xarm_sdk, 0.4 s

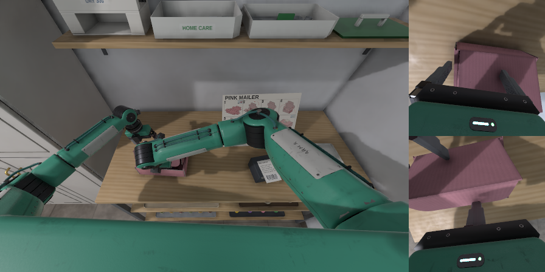R 456 203 134, 33 -1 -94, -2 -100 0, 0. L 581 308 114, -1 -21 -98, -3 -98 21, 110. Base. Head 2 52. Camera 130 6 778, 61 2 -79, 4 -100 0
right.set_servo_cartesian([455.6, 202.6, 134.3, 179.9, -19.3, -1.1])
right.set_gripper_position(0)
left.set_servo_cartesian([581.4, 307.5, 113.7, 168.1, 0.1, -1.8])
left.set_gripper_position(847)
base.move(0.0, 0.0, 0.0)
head.move(2.2, 52.1)

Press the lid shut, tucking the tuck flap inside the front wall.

right.set_servo_cartesian([465.6, 202.5, 106.0, 179.9, -19.4, -1.1])
left.set_servo_cartesian([574.7, 307.6, 101.5, 168.3, 0.1, -2.0])
base.move(0.1, 0.0, 0.0)
head.move(2.3, 52.0)
